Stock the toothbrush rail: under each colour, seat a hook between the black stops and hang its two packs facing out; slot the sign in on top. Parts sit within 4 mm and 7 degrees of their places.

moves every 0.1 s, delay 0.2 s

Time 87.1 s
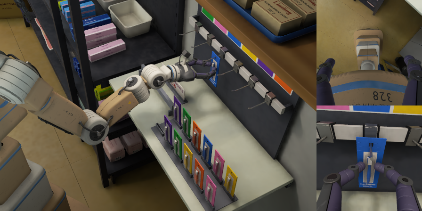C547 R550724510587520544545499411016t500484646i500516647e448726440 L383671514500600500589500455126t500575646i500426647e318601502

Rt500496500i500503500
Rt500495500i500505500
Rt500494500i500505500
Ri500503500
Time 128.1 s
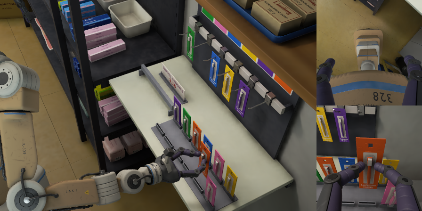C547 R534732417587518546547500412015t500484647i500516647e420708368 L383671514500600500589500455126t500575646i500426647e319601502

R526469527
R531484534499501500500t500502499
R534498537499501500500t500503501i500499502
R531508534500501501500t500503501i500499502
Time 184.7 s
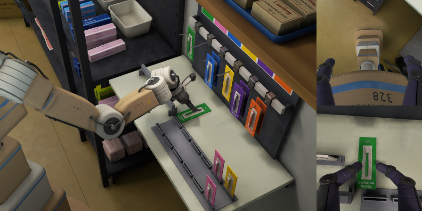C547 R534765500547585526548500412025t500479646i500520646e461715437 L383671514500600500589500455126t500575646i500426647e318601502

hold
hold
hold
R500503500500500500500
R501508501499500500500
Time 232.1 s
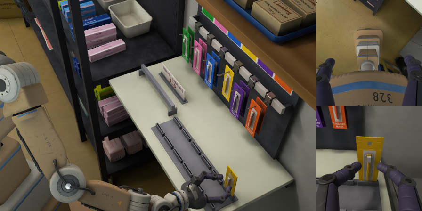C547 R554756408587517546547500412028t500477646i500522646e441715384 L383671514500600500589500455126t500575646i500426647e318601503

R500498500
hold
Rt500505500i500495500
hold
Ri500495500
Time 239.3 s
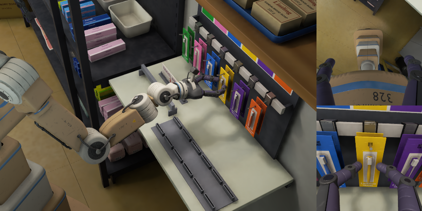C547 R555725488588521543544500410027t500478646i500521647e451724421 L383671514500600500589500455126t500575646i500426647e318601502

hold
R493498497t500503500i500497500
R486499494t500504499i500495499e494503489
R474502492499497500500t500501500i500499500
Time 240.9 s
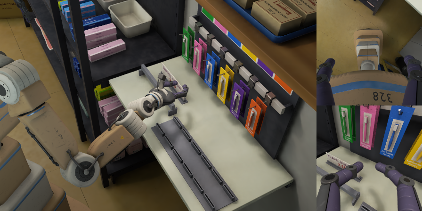C547 R518736498551531580585492448022t500481646i500519647e447720397 L383671514500600500589500455126t500575646i500426647e318601502

R471509513495482501500
R470508514496481502500
R470508514496481502500
R469509514496482501500
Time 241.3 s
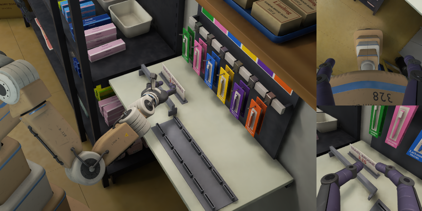C547 R507740503532537587595490469022t500481646i500519647e451717397 L383671514500600500589500455126t500575646i500426647e318601502

R470510513496483500500
R473516512496485501500
R479522509497487501500
R487520505
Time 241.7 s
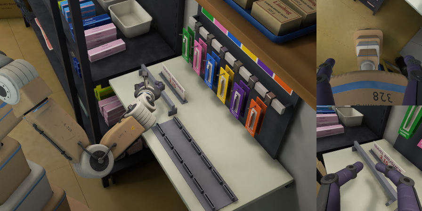C547 R495744509508542590599491495022t500481646i500519647e457714400 L383671514500600500589500455126t500575646i500426647e318601502

R494515502499497500500
R497507500
hold
hold
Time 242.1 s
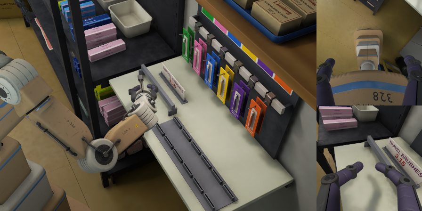C547 R489753512497544590599492507022t500481646i500519647e459715405 L383671514500600500589500455126t500575646i500426647e318601502

hold
B500497502
B500488510
B501476520
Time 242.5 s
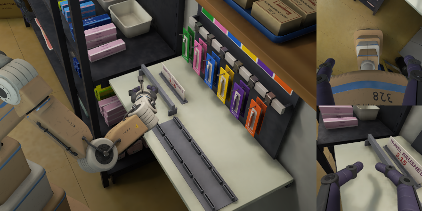C547 R489754512497545589599492508022t500481646i500519647e459715405 L383671514500600500589500455126t500575646i500426647e318601502

B502464530
B503455537
B503449542
B503447544
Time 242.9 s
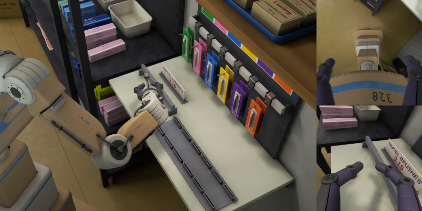C547 R494754517491545589599492514022t500481646i500519647e469715407 L388671512500600500592500461126t500575646i500426647e325601497

B503447544
B503453539
B503459533
B502470525
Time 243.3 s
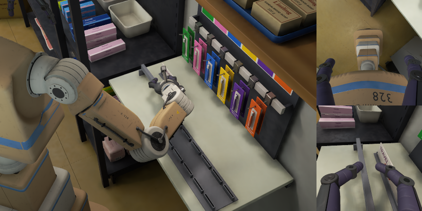C547 R506754527480545587596492526022t500481646i500519647e494715415 L402671508500600500596500472126t500575646i500426647e339601486

B500485513
hold
hold
hold
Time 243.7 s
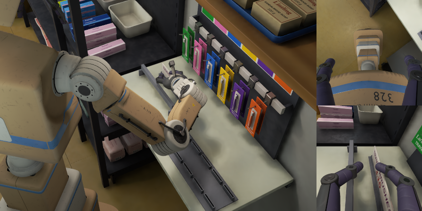C547 R511754532475545586594492532022t500481646i500519647e508715421 L409671508500600500598500478126t500575646i500426647e347601481

hold
hold
R500499499
hold
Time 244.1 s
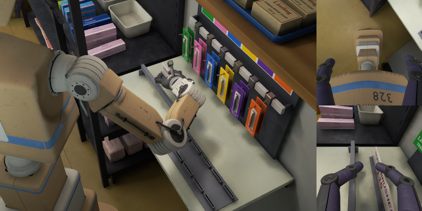C547 R511754532475545586594492532022t500481646i500519647e508715421 L408671508500600500598500478126t500575646i500426647e348601481

hold
R503500501 L498499499
R509503503500499500500
R515506506499498501500
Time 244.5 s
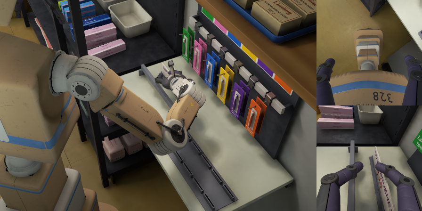C547 R511754532475545586594492532022t500481646i500519647e508715421 L407671507500600500598500478126t500575646i500426647e348601481

R518509507499498501500
R515511505
R508512502500499500500
R502513500
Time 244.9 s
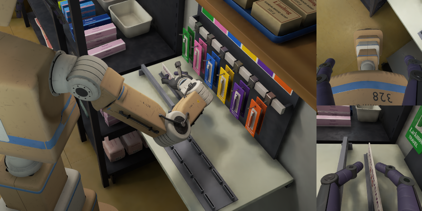C547 R518758535472545585594494534022t500481646i500519647e510713427 L408671508500600500598500478126t500575646i500426647e348601481

R499514499
R498512499
R499509499
R499505499
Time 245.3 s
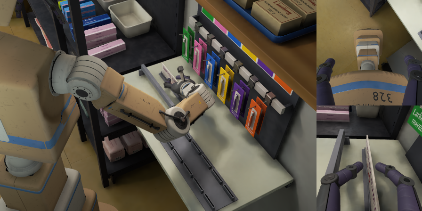C547 R519764535471545585593494535022t500481646i500519647e510713432 L408671507500600500598500478126t500575646i500426647e348601481

hold
hold
Rt500505500i500495500
hold
Rt500505500i500495500
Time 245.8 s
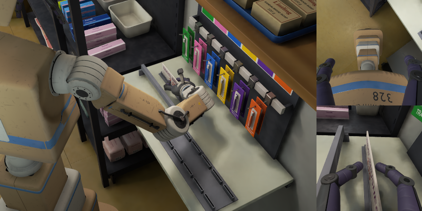C547 R519766535472545585593494535022t500481646i500519647e510714433 L408671508500600500598500478126t500575646i500426647e348601481

R498498499t500505500i500494500
Rt500505500i500495500
Rt500505500i500494500
Rt500505500i500494500
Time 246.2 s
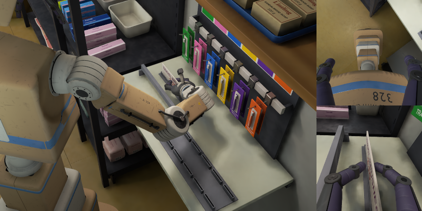C547 R519766535472545585594494535011t500486646i500514647e510714433 L408671508500600500598500478126t500575646i500426647e348601481

Rt500505500i500494500
Rt500502499i500496498
Rt500507496i500489494
Rt500511494i500482490
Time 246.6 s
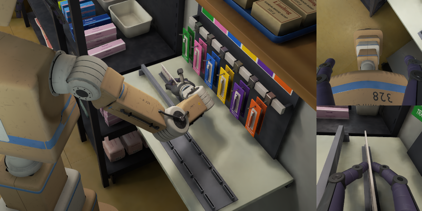C547 R519766535472545585594494535001t500491647i500509648e510714433 L408671508500600500598500478126t500575646i500426647e348601481

Rt500513493i500481490
hold
Rt500512494
hold
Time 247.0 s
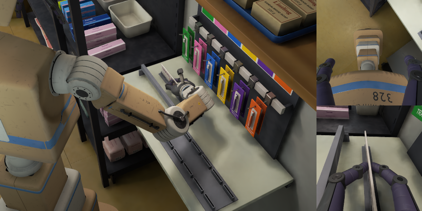C547 R519767535472545585594494535000t500492645i500508646e510714433 L408671508500600500598500478126t500575646i500426647e348601481

hold
Re503496501
R499498499e508491499
Re511487498
Re511486498
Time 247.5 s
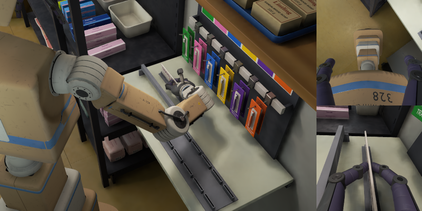C547 R519767535472545585594493535000t500493645i500508646e510713433 L408671508500600500598500478126t500575646i500426647e348601481

Re511486499
Re510486501
Re509486503
Re509486504
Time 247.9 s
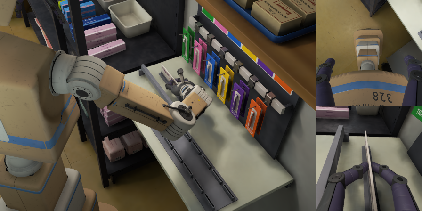C547 R519767535472545585593494535000t500493645i500508646e515708431 L408671507500600500598500478126t500575646i500426647e348601481

R499497499e508488504
R499492499e506490501
R498486498
R494480494
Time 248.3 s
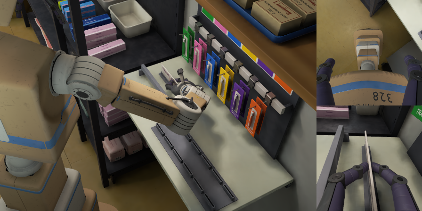C547 R519766535472545585594494535000t500493645i500508646e519702432 L408671508500600500598500478126t500575646i500426647e348601481

R491474488
R488466481
R488459477
R494452477500499499500
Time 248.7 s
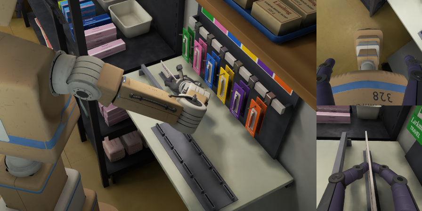C547 R518759533472545585594494535000t500493645i500508646e522696427 L408671508500600500598500478126t500575646i500426647e348601481

R501449479500499498500
R505449481
R507448481501499499500e501431502
R508449480501498498500
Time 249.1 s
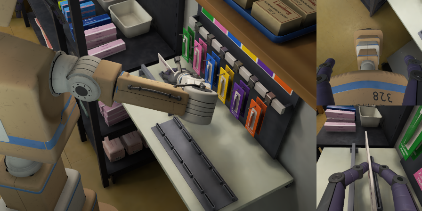C547 R516741524473546584593492535000t500493645i500508646e527674419 L408671507500600500598500478126t500575646i500426647e348601481

R510447479
R509449480500499498500
R510447480500499498500e483463477
R509449481500499498500e484482461
